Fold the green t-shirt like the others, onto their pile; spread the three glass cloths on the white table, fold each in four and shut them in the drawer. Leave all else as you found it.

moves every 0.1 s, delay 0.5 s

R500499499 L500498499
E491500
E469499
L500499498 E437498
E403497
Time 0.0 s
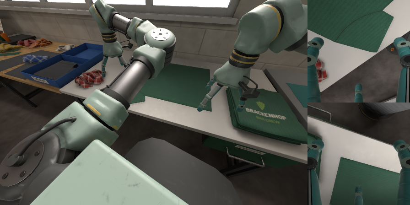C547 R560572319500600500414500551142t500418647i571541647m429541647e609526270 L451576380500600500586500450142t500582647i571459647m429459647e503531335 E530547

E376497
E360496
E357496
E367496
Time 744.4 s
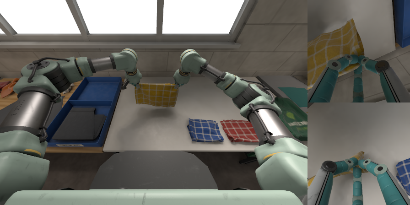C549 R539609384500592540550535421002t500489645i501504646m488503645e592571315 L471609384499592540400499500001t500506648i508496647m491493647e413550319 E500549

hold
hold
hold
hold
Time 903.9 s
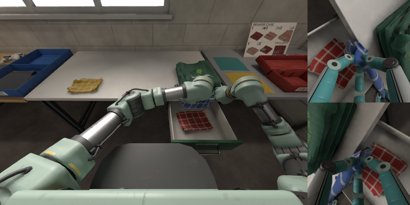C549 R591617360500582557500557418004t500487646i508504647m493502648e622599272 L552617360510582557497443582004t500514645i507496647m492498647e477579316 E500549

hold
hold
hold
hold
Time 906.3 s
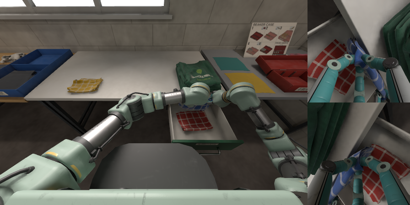C549 R591623361500582557500557418004t500487646i508504647m493502648e621603270 L552623361510581557497443582004t500514645i507496647m492498647e477582315 E500549

hold
hold
hold
hold
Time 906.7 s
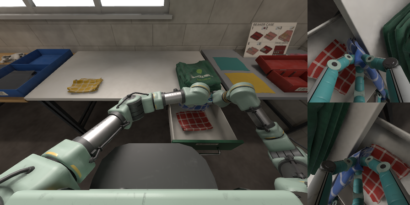C549 R591623361500582557500557418004t500487646i508504647m493502648e621603270 L552623361510581557497443582004t500514645i507496647m492498647e477582315 E500549

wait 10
R499500499 L499500499
R499503499 L499503499
R499507499 L499508499
R499511499 L499511498
R499513498e494511495 L499513498
R499514498e493512495 L498513498
R498514497 L498514498
R499513497 L499514496
R499512495 L499513495
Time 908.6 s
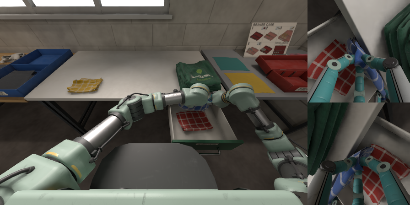C549 R591625361500582557500557418004t500487646i508504647m493502648e620603270 L552625361510581557497443582004t500514645i507496647m492498647e477583314 E500549

R499511493499500500500 L499511492499500500500
R499510490 L499510489
R499509488498500500500 L499509488498500500500
R499508487 L499508487
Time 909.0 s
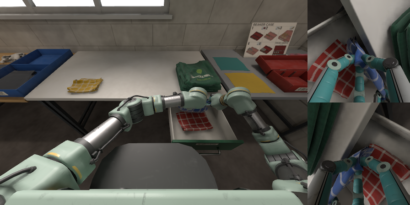C549 R591630361500582557500557418004t500487646i508504647m493502648e619606268 L552630361510582557497443582004t500514645i507496647m492498647e477585313 E500549

R499507486498500500500 L499507487498500500500
R499507487498500500500 L498508486498500500500
R500508487498500500500 L498508486497500500500
R499508487497500500500 L499508487497500500500
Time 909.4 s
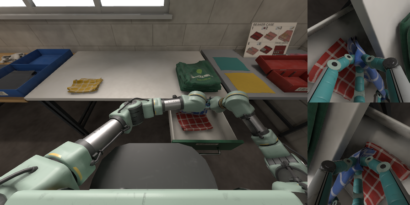C549 R591634359500583556500556417004t500487646i508504647m493502648e619608266 L552634359510582556497444583004t500514645i507496647m492498647e477588312 E500549

R499508487497500500500e499503495 L499508488497500500500
R499508487496500500500 L499508488496500500500
R499508487496500500500 L499508487496500500500
R499508488496500500500 L499508487496500500500
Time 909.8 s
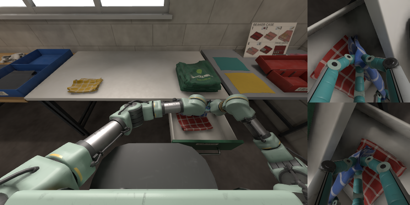C548 R591637355500584554500554416004t500487646i508504647m493502648e620608262 L552637355510583555497445584004t500514645i507496647m492498647e476590312 E500549

R499508487496500500500 L499508487497500500500
R499508487496500500500 L499508487497501500500
R499507487 L499508487497501500500
R499506489497500500500 L499506488497500499500
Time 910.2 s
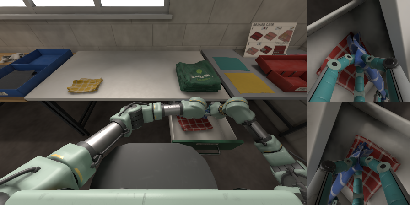C548 R591640351500586551500551414004t500487646i508504647m493502648e620609260 L552640351510585551497449586004t500514645i507496647m492498647e476592311 E500549

R499504491 L499505491
R499502494 L498502494498500500500
L498500497499500500500
L499499498
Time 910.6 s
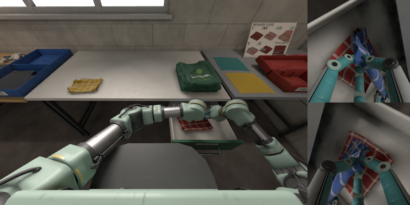C548 R591643347500588547500547412004t500487646i508504647m493502648e621609258 L552643347510587548498452588004t500514645i507496647m492498647e476594310 E500549

hold
hold
hold
R500500497499500499500 L499500497
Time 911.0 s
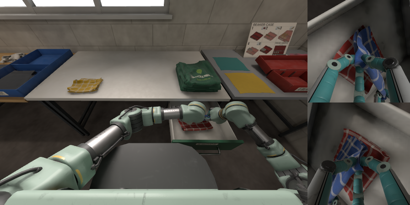C548 R591645344500589546500546411004t500487646i508504647m493502648e622608256 L552645344510589545498455589004t500514645i507496647m492498647e476596309 E500549

R500501495498500499500 L499501495499500500500
R499503492497500500500 L499503492497500500500
R499505490496500500500 L499505490496500500500
R499506488495500500500 L499506488495500500500
R500507488495500500500 L499507487495501500500
R499507488494500500500 L499507487494501500500
R499507488494500500500e499501500 L498507487493501500500
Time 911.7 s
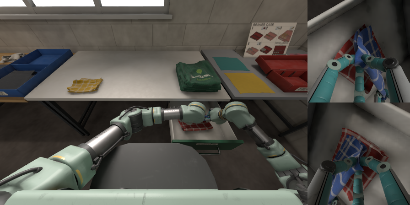C548 R591646343500590544500544410004t500487646i508504647m493502648e622608256 L552646343510589545498455589004t500514645i507496647m492498647e476596309 E500549

R499506488493500500500 L498506488493500500500
R499506487492500500500 L498506488492500500500
R500506488491500500500 L499506488492500500500
R500506488491500499500 L499507488491500500500
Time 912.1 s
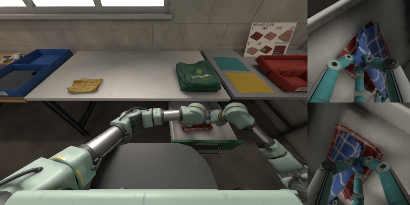C548 R591648340500592540500540408004t500487646i508504647m493502648e623608256 L552649340510591540498460592004t500514645i507496647m492498647e476597308 E500549

R499505490492500500500 L499506489492501500500
R499504491493500500500 L499504491493501500500
hold
hold
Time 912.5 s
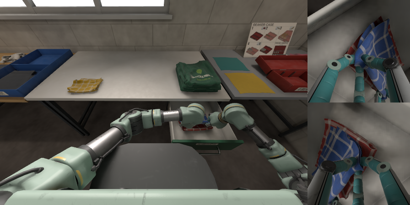C548 R591651336500595532500532405004t500487646i508504647m493502648e623607256 L552651336510594532498468595004t500514645i507496647m492498647e476599307 E500549

hold
hold
hold
R499499498t500523486 L499499498
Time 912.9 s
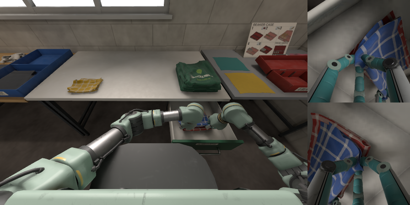C548 R591654333500597524500524403004t500487645i508504647m493502648e624606257 L552654333510597523499477597004t500514645i507496647m492498647e476599306 E500549

R499499497t500515491i478488482m525487480 L499499497t500486491i478512482m524512481
R499499495t500498498i498500495m503500494 L499499495t500502498i499500494m502499494
R499498495t500485501i515510499m484511498 L499498495t500514501i516490499m485489499
R499498495t500482502i518512500m480513499 L499498495t500517502i519488500m481487500
R499498496t500483502i520512501m479514500 L499498495t500516503i520488503m480486502
R499498496t500493501i509506501m490506501 L499499495t500506501i509495501m490494501
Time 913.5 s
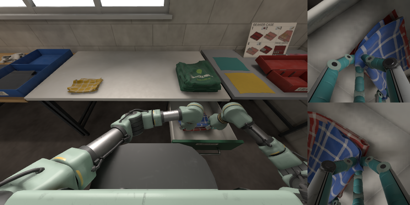C548 R591654332500597522500522403004t500487646i508504647m493502648e624606258 L552654332510597522499478597004t500514645i507496647m492498647e476599306 E500549

R499498495t500499500i502501501m497502501 L499499495m497498500
R499498495m501499501 L499498495t500498500i499501500m501501500
R499499495i499499500 L499498495
R499499495t500501500 L499498495
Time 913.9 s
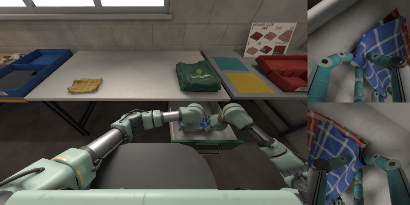C548 R591654331500597522500522403035t500473646i521512646m479512646e624605257 L552654331510597523499477597035t500528646i521488646m479488646e476600306 E500549

R499499495 L499499495
R499498495 L499499495
R499498496 L499499495
R499498496 L499498495
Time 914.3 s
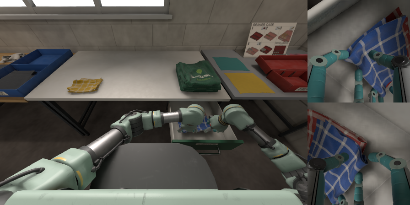C548 R591654329500597522500522403046t500469647i526515647m473515647e625605255 L552654329510597523499477597045t500530647i527485646m473484646e476600306 E500549

R499498495 L499498495
R500496493 L499496493
R500494491 L499494491
R499490489e504496495 L499490490
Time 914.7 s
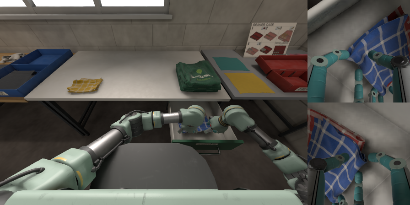C548 R591654328500597522500522403045t500470647i526515647m474515647e626605255 L552654328510597522499477597044t500530647i526485646m474485646e476601306 E500549

R499486489 L499486490
R499478491 L499478492
R499469496 L499469495e503488507
R499458502 L499458501
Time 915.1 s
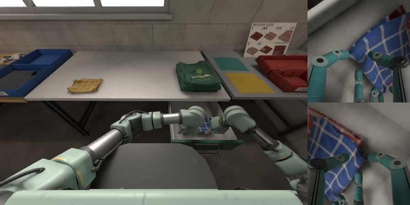C548 R591653327500597522500522403045t500470647i526515647m474515647e626604254 L552654327510597522499478597044t500530647i526485646m474485646e476601306 E500549

R499453506 L499453505
R500462506 L499462506
R500477503
hold
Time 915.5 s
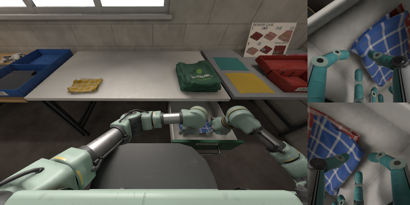C548 R591649324500597523500523403045t500470647i526515647m474515647e628602252 L551649324510597523499477597044t500530647i526485646m474485646e475600307 E500549

R499496499 L500496499
hold
hold
R499491501t500492500i507504500m493504500 L498490502t500509500i507496500m493496500
